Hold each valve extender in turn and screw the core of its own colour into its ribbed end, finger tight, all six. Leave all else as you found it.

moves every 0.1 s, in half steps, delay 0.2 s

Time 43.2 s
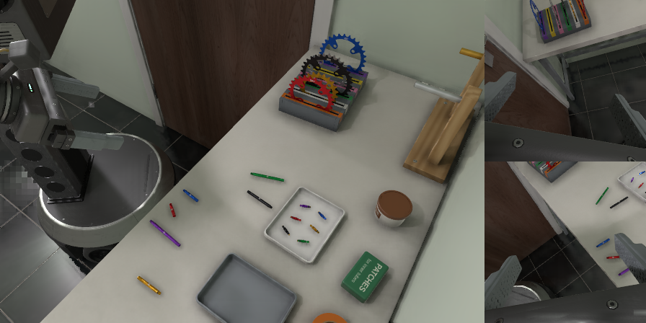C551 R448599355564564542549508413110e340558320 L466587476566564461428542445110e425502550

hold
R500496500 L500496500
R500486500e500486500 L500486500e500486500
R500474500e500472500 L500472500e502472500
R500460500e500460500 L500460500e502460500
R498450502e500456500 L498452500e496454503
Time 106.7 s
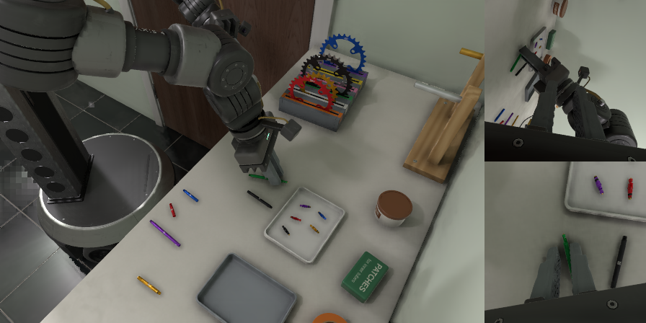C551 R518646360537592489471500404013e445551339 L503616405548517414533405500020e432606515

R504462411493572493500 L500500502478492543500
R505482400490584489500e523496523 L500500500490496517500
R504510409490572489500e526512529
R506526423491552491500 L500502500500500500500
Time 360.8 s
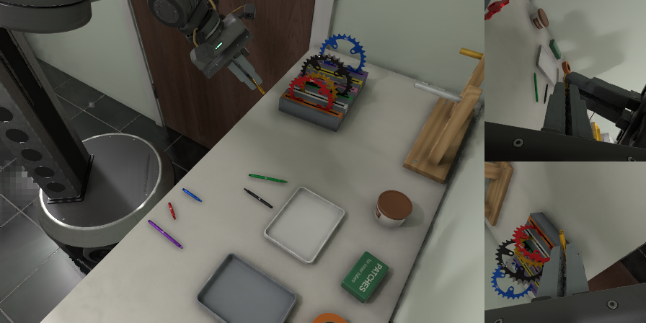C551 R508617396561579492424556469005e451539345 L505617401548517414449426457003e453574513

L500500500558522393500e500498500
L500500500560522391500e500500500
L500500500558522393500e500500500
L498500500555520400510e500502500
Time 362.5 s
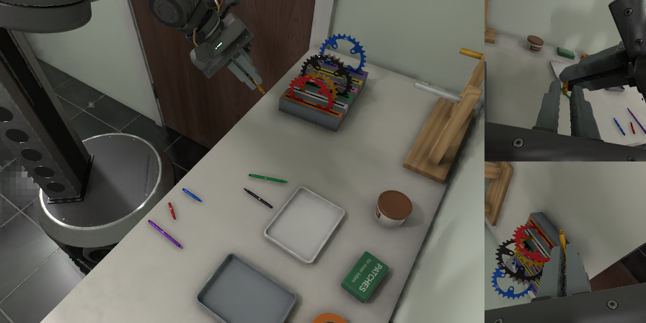C551 R508617396561579492424557469005e451539345 L505617401548517414419471449013e448586517

L500498500442478607500
L500498500442478607500
L498500500440478609500
L498500500440478609500
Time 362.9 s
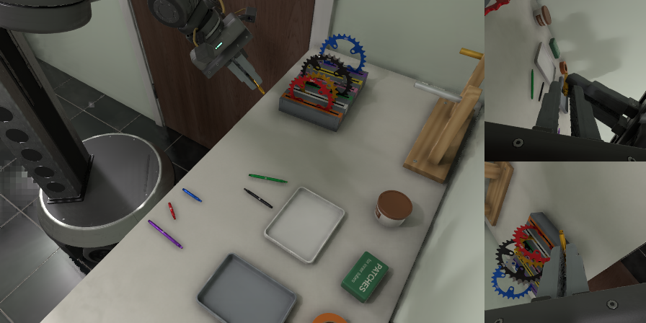C551 R508617396561579492424557469005e451539345 L505617401548517414485405473013e439599515

L500500502442478607500
L500500500442480605500e475516479
L500500500442480607500e493504493
L500500500442480607500e502498500
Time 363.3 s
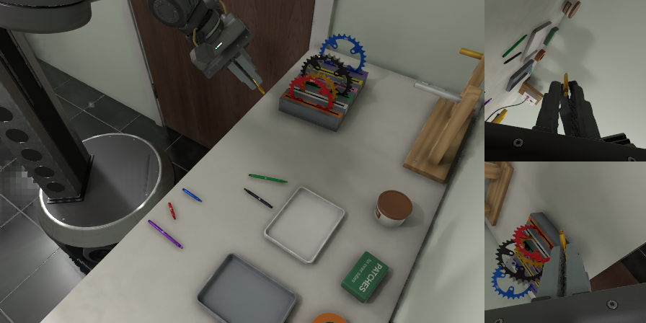C551 R508617396561579492424557469005e451539345 L505617401548517414559421517013e431605509

L500498500442478609500e502500502
L500500500442478609500e500500500
L500498500440478609500e500500498
L500500500440478607500e500498502
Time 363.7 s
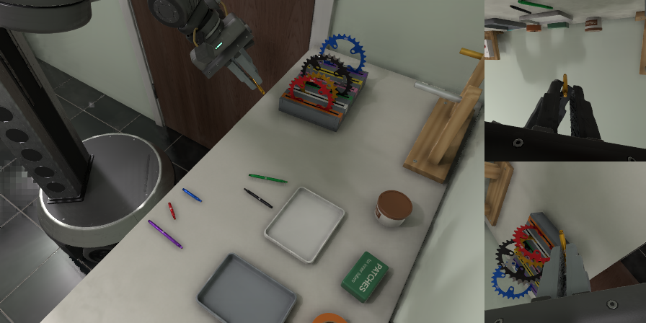C551 R508617396561579492424557469005e451539345 L505617401548517414587496548013e431605509

L500500500442478607500e500500500
L500500502442480609500e500500500
L498500500440480609500e500500500
L500500500440478609500e502498502
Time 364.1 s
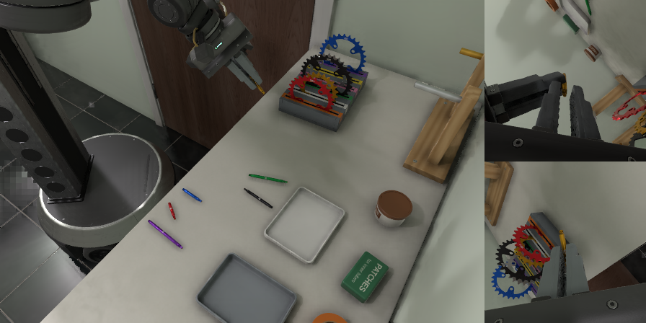C551 R508617396561578492424557469005e451539345 L505617401549517414558567547013e431605509

L500500500440478609500e503498504
L500498502442478607500e500500502
L498500502442478609500e498502500
L498500500445480600487e497502496
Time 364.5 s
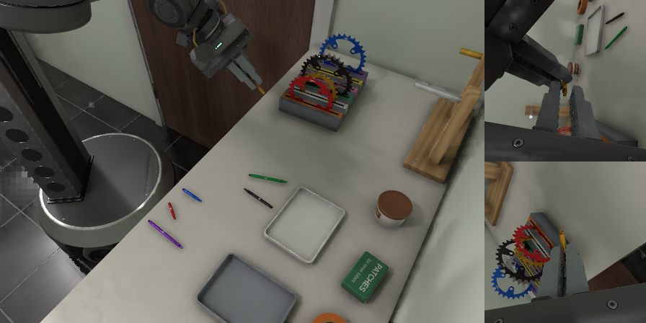C551 R508617396561578492424557469005e451539345 L505617401548518414476597506013e431605509

L500500500464488563500
L500500500485494526500
L500500500
L500500500500500500500
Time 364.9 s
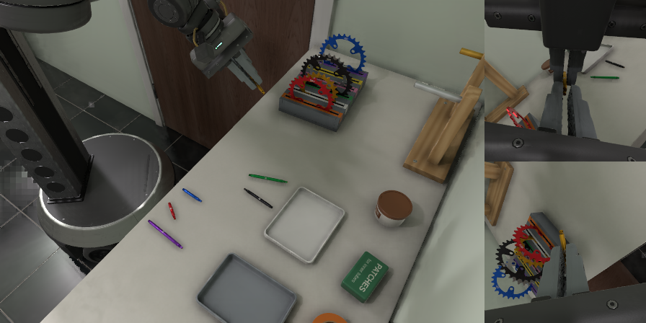C551 R508617396561579492424557469005e451539345 L505617401548518414429565474004e430605509

hold
hold
R500498500500500500510
R500498500500500500508
hold
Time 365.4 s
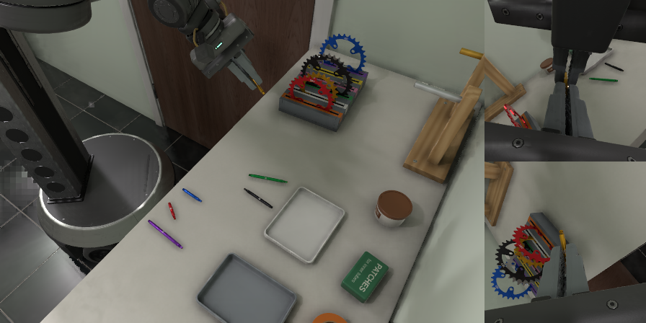C551 R508617396561579492424556469005e451539345 L505617401548518414428564473003e430605509

hold
R500502502
R502506500
R506510499
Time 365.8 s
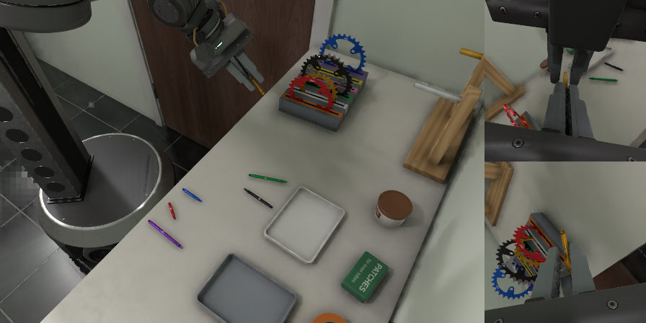C551 R508617396561579492424557469013e451539345 L505617401548518414428564473003e430605509

R506508499
hold
hold
R500498500500500500487
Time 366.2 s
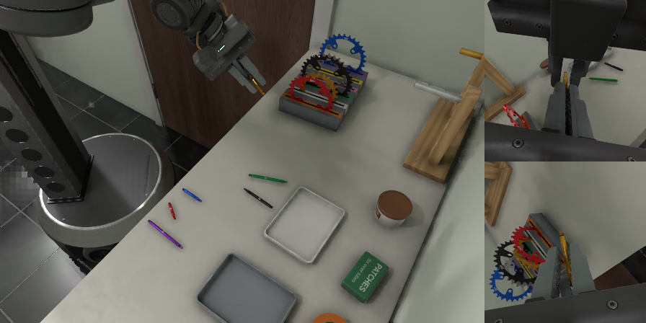C551 R509619396561579492424556469013e451540345 L505617401548518414428564473003e430605509

hold
R500500500
hold
hold
hold
